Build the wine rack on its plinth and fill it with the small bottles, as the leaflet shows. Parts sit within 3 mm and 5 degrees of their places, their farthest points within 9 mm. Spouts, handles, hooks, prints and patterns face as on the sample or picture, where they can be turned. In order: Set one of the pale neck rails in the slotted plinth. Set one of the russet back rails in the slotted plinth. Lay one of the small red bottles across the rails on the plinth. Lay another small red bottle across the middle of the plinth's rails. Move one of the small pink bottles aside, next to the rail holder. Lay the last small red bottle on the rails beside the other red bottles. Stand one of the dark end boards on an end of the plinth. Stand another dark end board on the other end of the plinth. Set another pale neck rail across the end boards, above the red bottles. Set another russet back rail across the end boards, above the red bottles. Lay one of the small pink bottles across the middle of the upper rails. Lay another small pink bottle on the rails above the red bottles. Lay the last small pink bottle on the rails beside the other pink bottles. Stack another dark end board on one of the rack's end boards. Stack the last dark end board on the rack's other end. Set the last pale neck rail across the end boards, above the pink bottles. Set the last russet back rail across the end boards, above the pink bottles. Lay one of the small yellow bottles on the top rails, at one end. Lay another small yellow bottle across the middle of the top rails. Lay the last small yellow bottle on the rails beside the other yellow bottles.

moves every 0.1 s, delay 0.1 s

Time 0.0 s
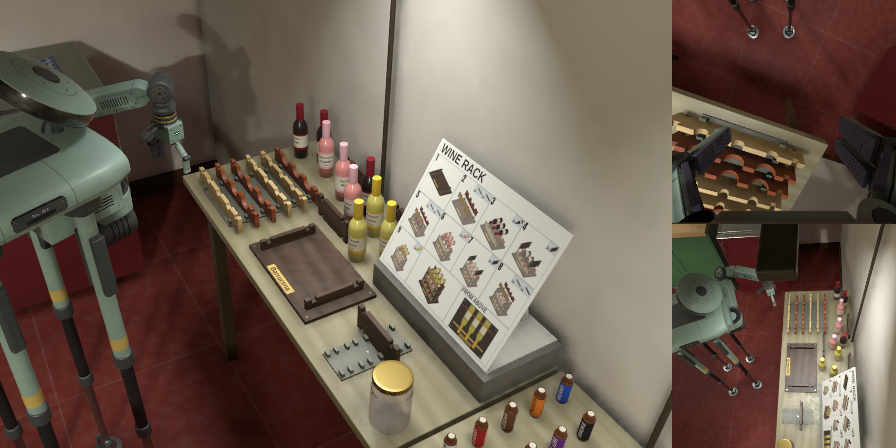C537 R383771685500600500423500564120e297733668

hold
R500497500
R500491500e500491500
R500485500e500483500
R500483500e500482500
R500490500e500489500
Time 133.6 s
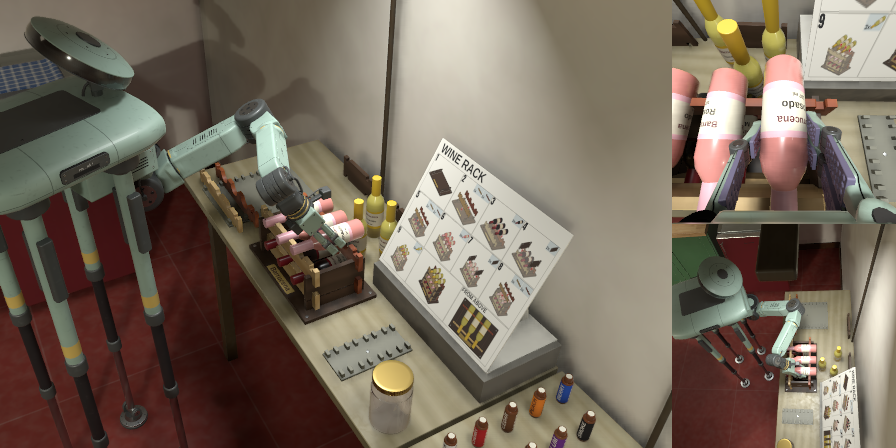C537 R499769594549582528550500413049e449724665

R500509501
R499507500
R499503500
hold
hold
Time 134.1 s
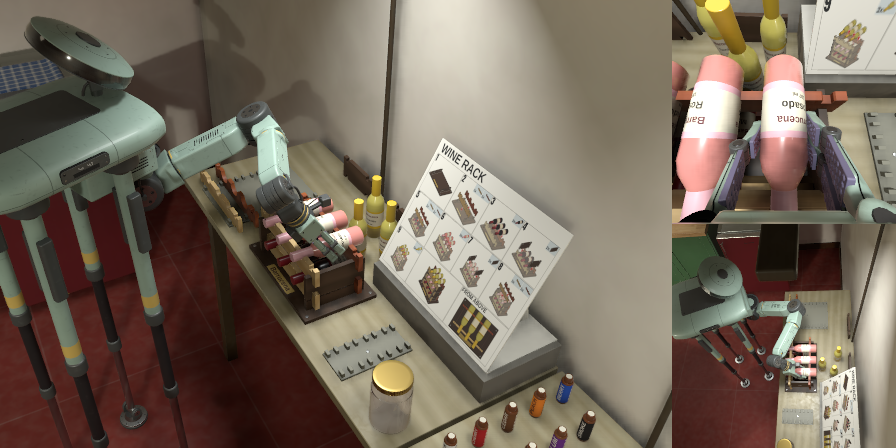C537 R499772595549582528550500413049e450725666

R500500500500500500510
R500498500
R499491499
R497483498
R495475497
R494470498500500500470
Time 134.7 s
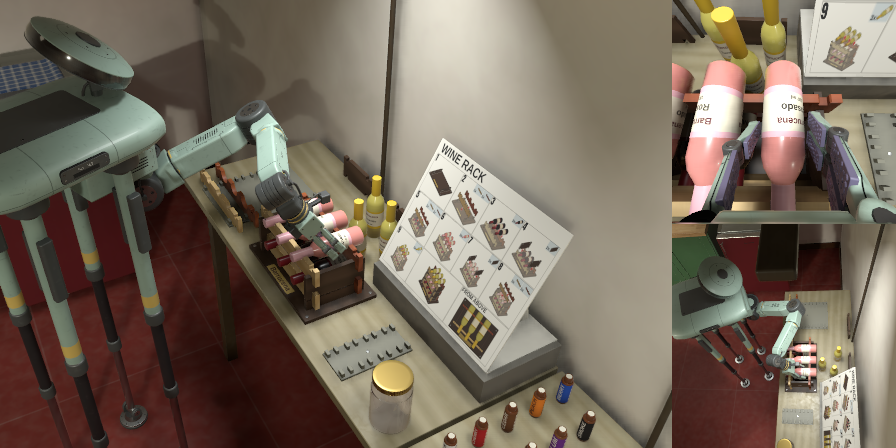C537 R499767594550582528550500413059e449722665

R495472501499499500500
R498477506499497499500
R502483518497492499500
R505487530494487499500
R507490543491483498500e491503532
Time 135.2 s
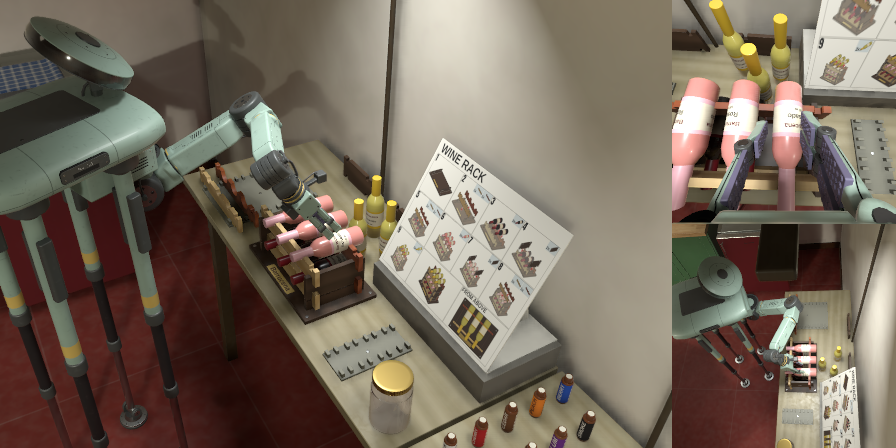C537 R497755599548583529556496417033e445717669

R509491552489479498500e489506539
R511493557488477498500
R511496558488477498500
R511499560488477499500
R511501559488478499500
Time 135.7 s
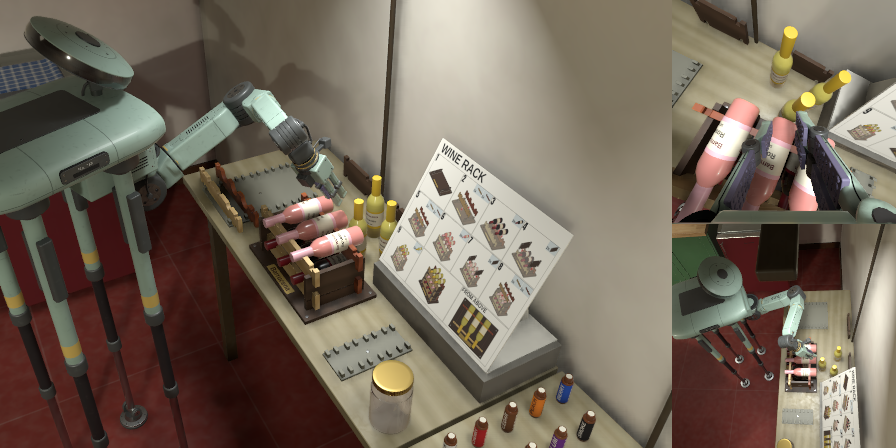C537 R502751628540587528583478449029e436721690

R511505559488478499500
R511509560488479500500e483519533
R511514558489480500500e485522530
R512518556490482500500
R513519557490482500500
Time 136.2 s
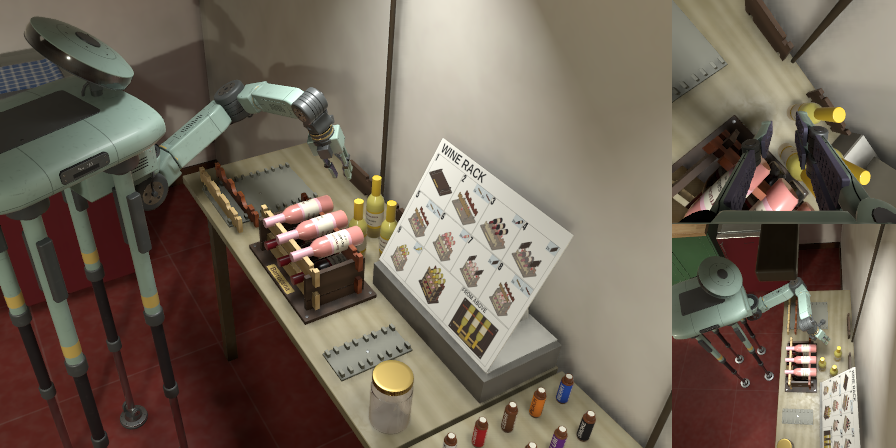C537 R507755659531592522595470489029e427731707

R514518556491482501500
R514519556492483501500e486506514
R513520556492483502500e486504512
R511521555492483502500
R511523554493484502500
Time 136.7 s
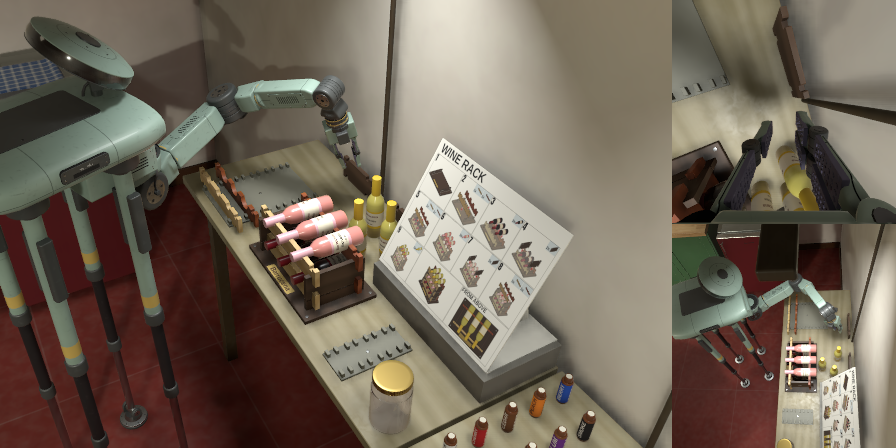C537 R513766690523596515593474525029e420737715

R510523547495486502500
R508522539496488502500
R507519528497491501500
R505516517498495501500
R503508508
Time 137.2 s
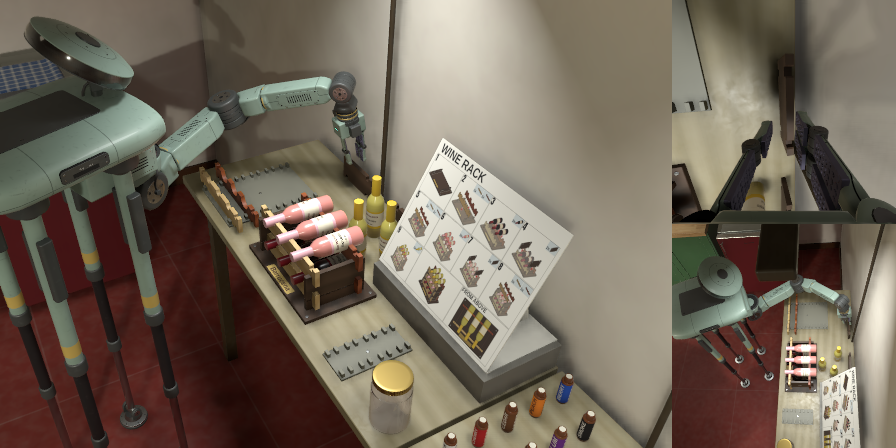C537 R517778711517598509586481548029e421743716

hold
R500500499
hold
hold
R500500500
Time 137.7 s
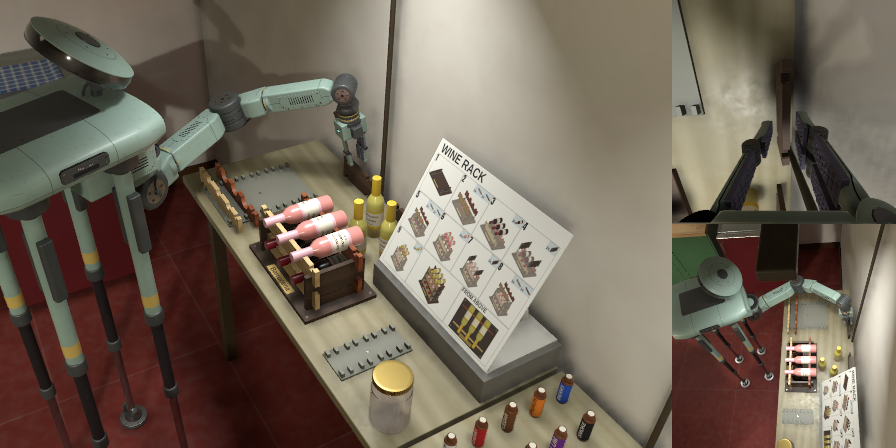C537 R518779713516598509586481548029e421743716

R501506500
R503516501
R504525502500499499492
R505528503
R504525503500500500500
R504520502
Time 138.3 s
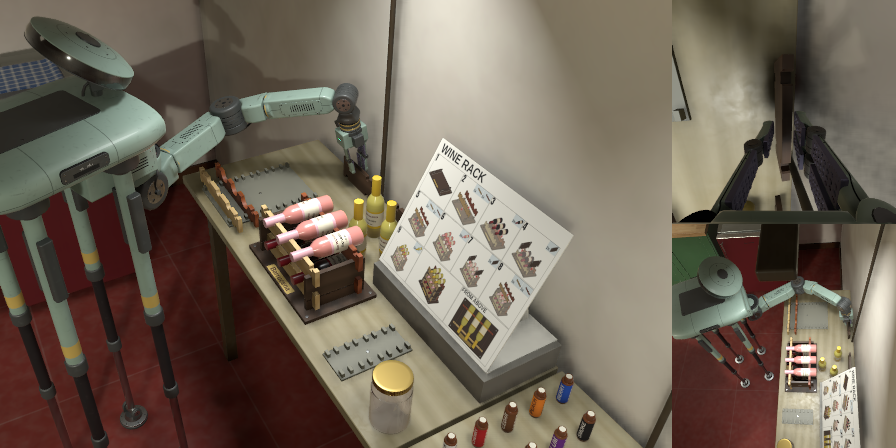C537 R520790714517598510585481549021e422749717

R502512501
R501505500
hold
R500499500500500500479
hold
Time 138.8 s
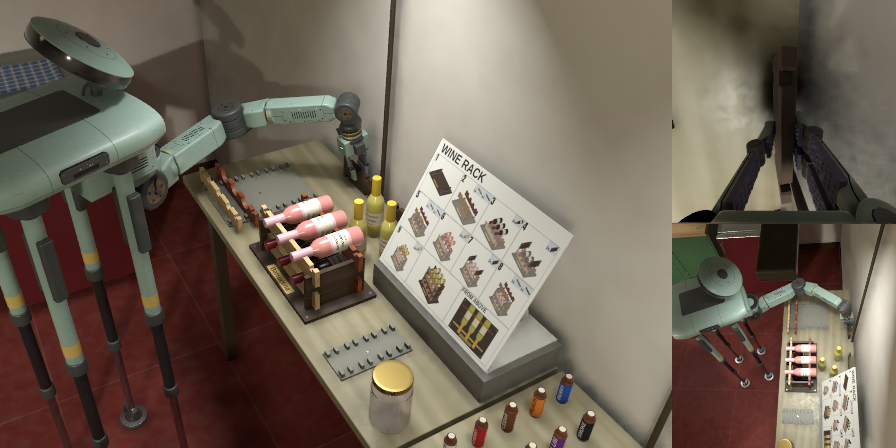C537 R520794714517598510585481549021e422751717

hold
hold
hold
hold
R500499500
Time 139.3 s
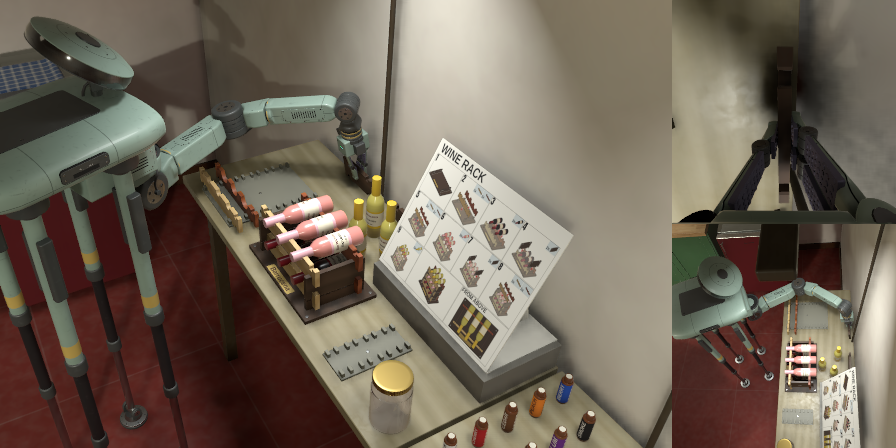C537 R520794714516598510585481549012e422751717

R500493500
R500484500
R500475500
R500471499
R500472499
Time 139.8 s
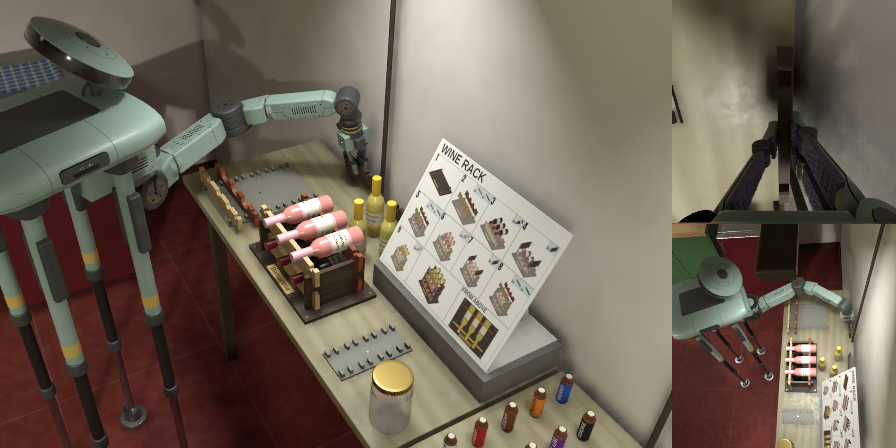C537 R520786714517598510585481549012e423746716

R500478500
R500487501
hold
hold
hold
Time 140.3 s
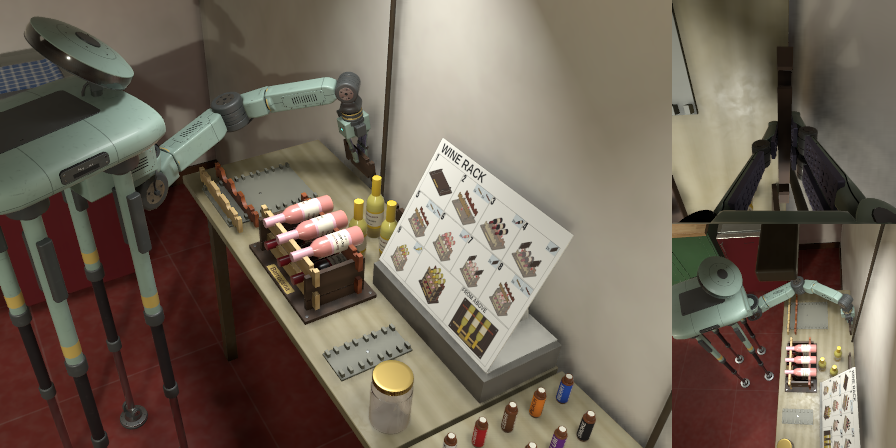C537 R520778714516598510585481549012e423742714

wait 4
R497493499501501500500
R493485496502503501500
R486478489503507502500
R480476481504510503500
R479475470504511504500
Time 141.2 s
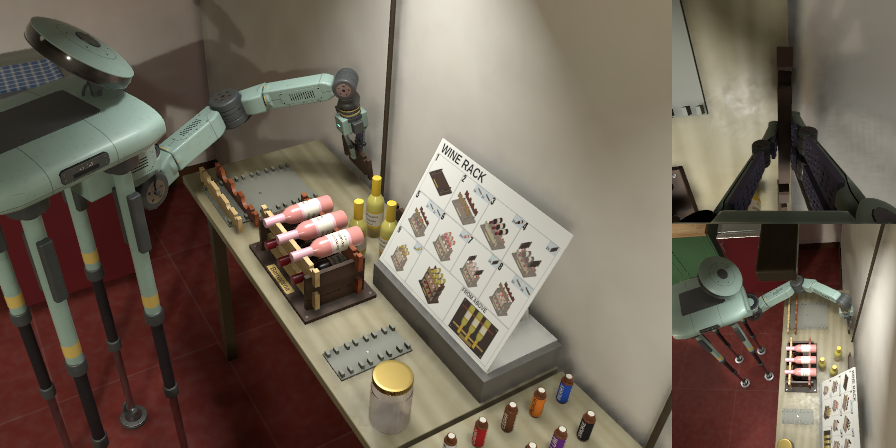C537 R516772711516598512589481542012e420738715

R483476460503511504500e502488494
R489478453502510503500
R493479446500510502500
R495478444500511501500
R496478446500512500500
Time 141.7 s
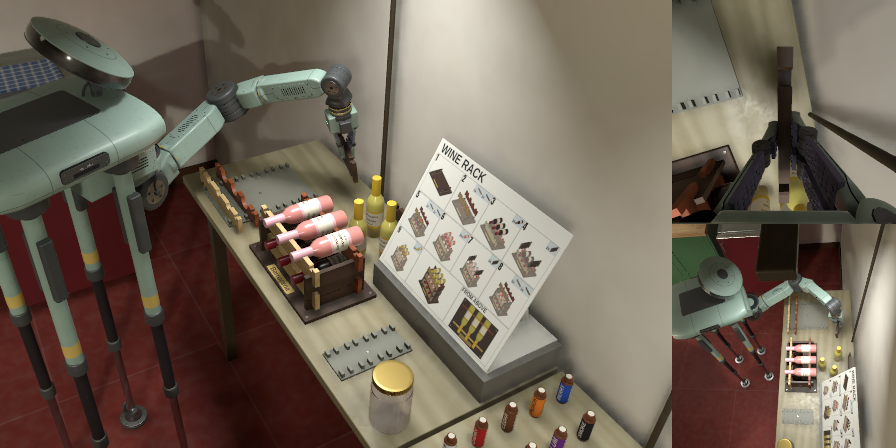C537 R510759687514598513596484523012e424731710

R496477445501514499500
R496477445501515498500
R496477445501516499500
R496478445502517499500
R496481444502519500500e517491473
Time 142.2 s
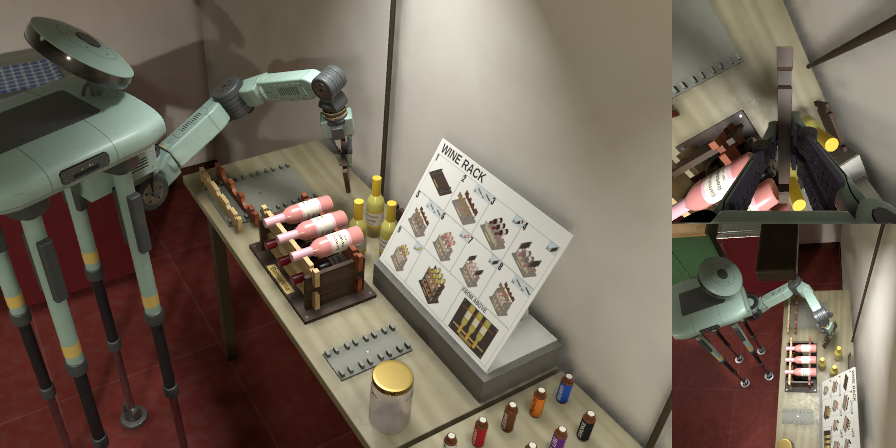C537 R508747657519598511598482496012e431723698

R495484443502520501500e518494471
R495488443502521502500
R495491442502521503500
R495496442501522504500
R494500440501523506500
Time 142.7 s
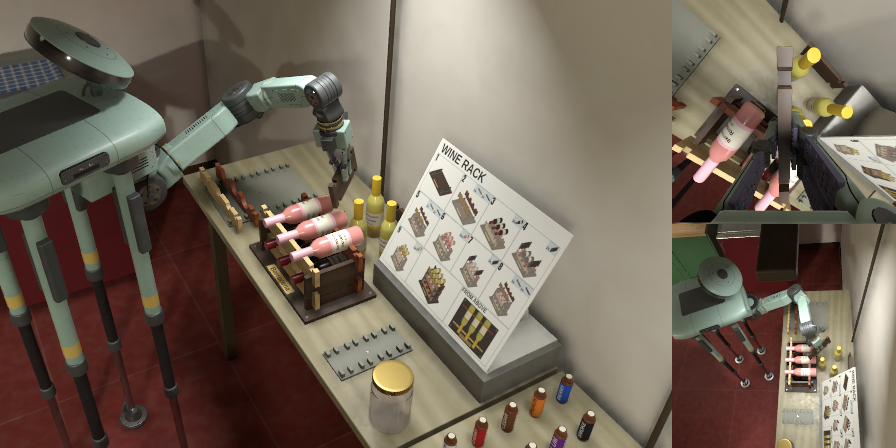C537 R506740627519598508590486459012e441719680

R494505442501522506500
R495509443500522507500
R495513445499522507500
R495516447499521507500
R496519454499518506500
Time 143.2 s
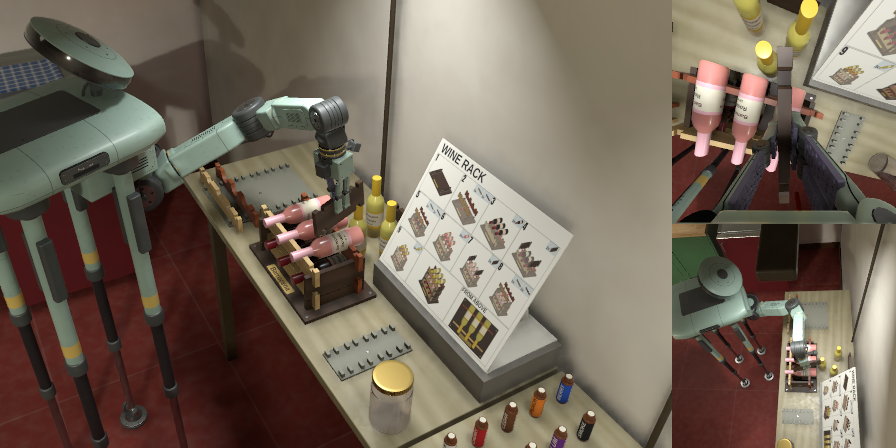C537 R504745596508600503566497425012e450722657

R496521462498515506500
R498520476498510504500e508516484
R499517488499505502500
R499510495
R500503499500501500500
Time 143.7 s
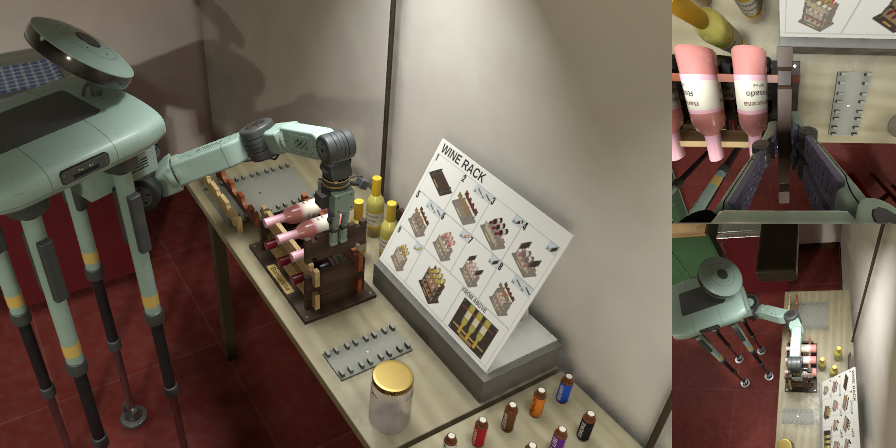C537 R503755581500600500550500413012e454729649

hold
hold
hold
hold
R499503499
R499507499
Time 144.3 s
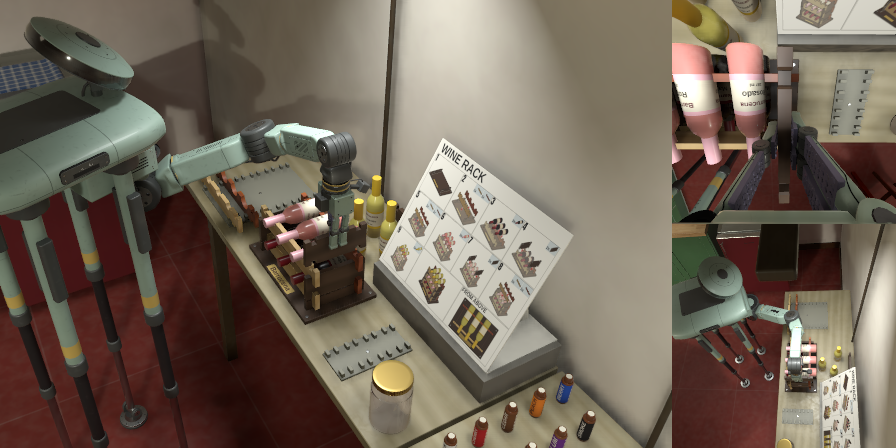C537 R503755581500600500550500413012e454729649

R500510500
R500511500
R500511500
R500509500
R500509500
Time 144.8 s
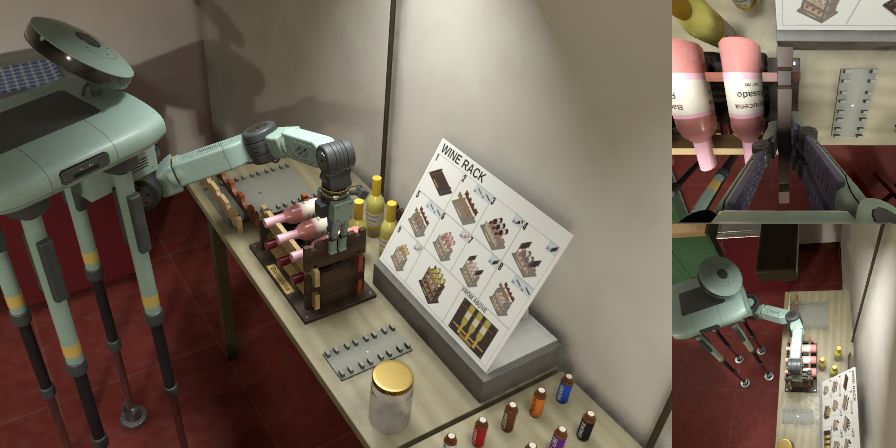C537 R503760581500600500550500413012e455731651

R500510500
R500510500
R500509500
R500506500
R500504500
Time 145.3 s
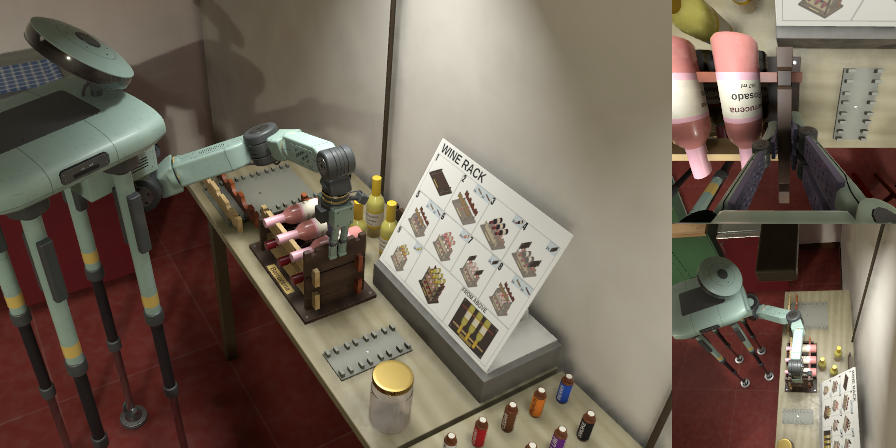C537 R503763581500600500550499413012e455733652

hold
hold
R500502500501500500511
R500499500
R500491500
R500480500500500499513
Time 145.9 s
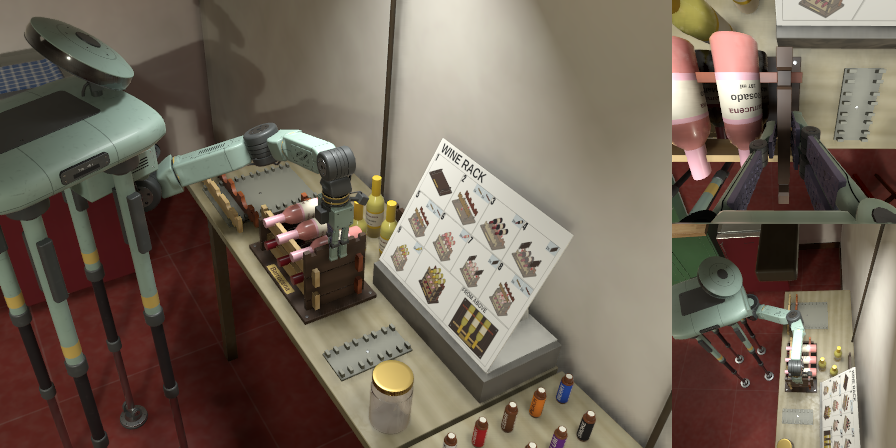C537 R503762581500600500550500413023e455732651

R500473500
R501471501
R504477508501504499500
R509483517502509498500
R516487530503514496500
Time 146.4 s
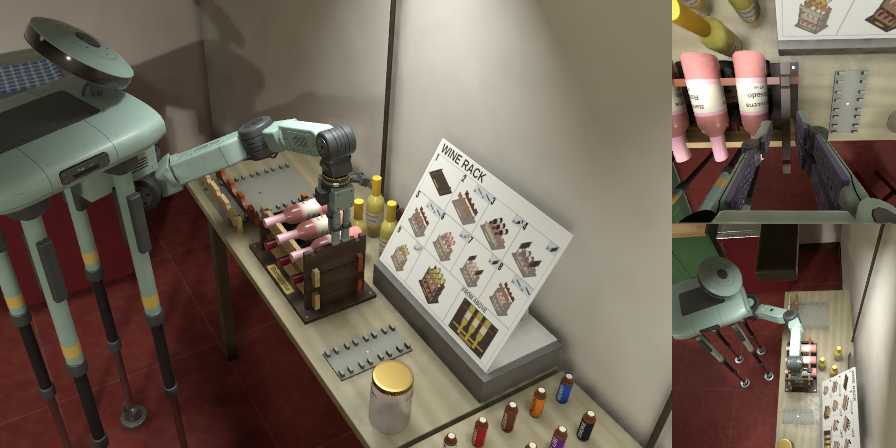C537 R505750584502600501544500410029e453725649

R521489540505519494500
R525491547506523493500
R528493551507525492500
R530494553507526492500
R529494552508525492500
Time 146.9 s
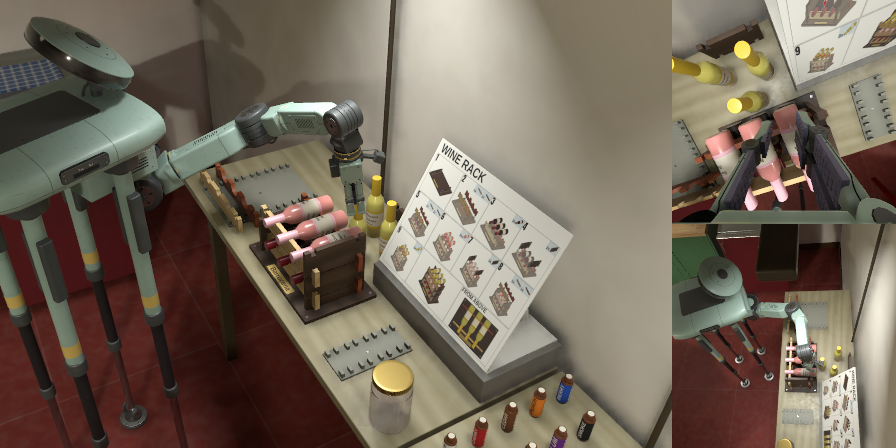C537 R518745610517598508505507400029e449722662

R530496552509525493500e494503528
R530500551509526494500
R533508546508526495500
R534516541508525496500
R533526533510526499500
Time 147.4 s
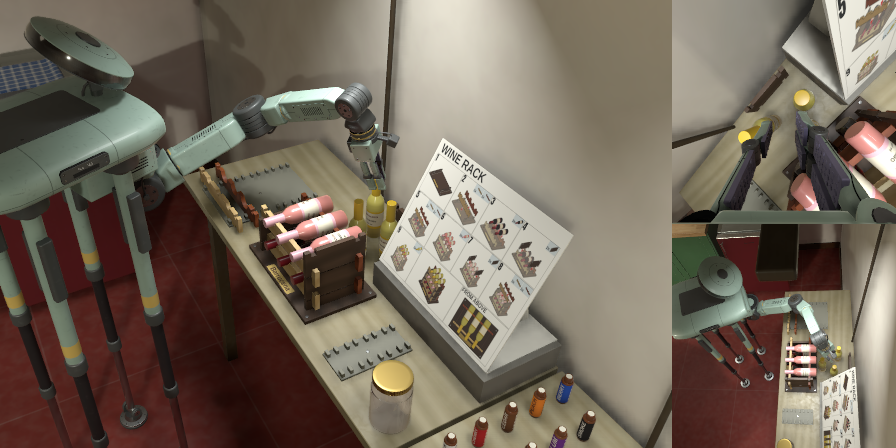C537 R534747636531594511460524411029e447726676

R529534524511526501500
R525541515511525503500
R523545511510525504500
R521546507509523505500
R517543505507519505500
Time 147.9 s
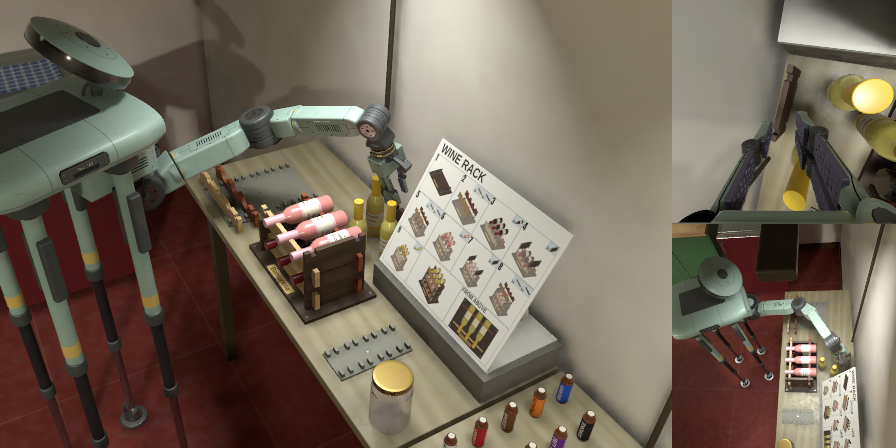C537 R548768645531594514425533443029e451736675

R512535503505512503500
R508525503503506501500
R504513501501503500500
hold
hold
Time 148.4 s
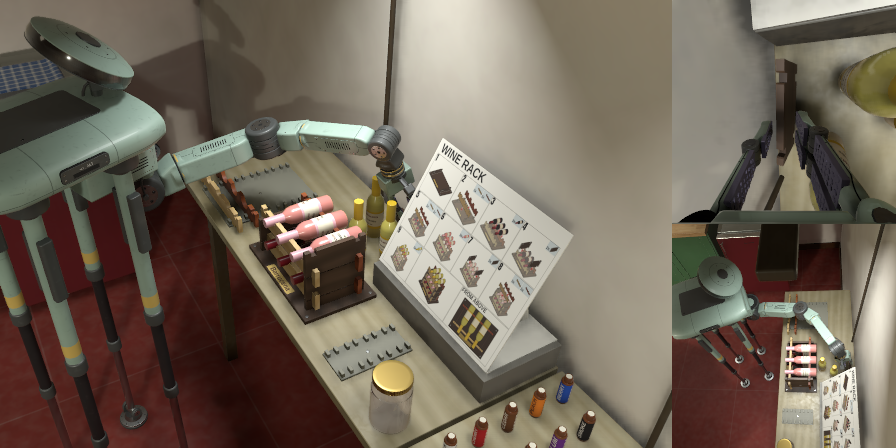C537 R551780647530594515417533455029e453741674

hold
hold
R504510501500500501500
R507521503501500501492
R508528504
R508527505500500500500
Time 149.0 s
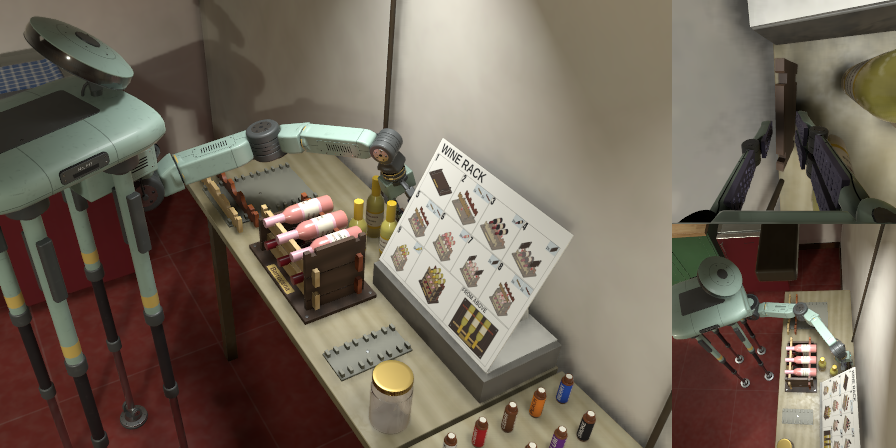C537 R553785647529595516417533455028e454745673

R507522503
R505515502
R502507501
hold
R501503501500500500497
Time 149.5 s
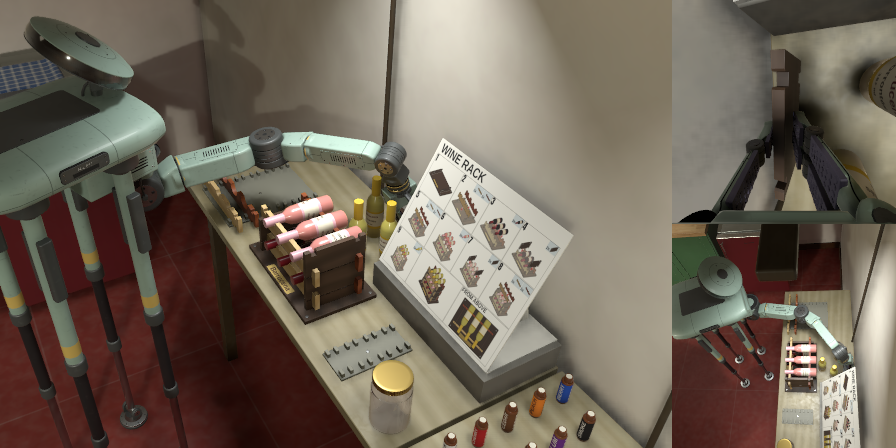C537 R556793649529595515417532455021e455748672

hold
R500501500500500500490
R500500499500500500490
R500500500500500500486
hold
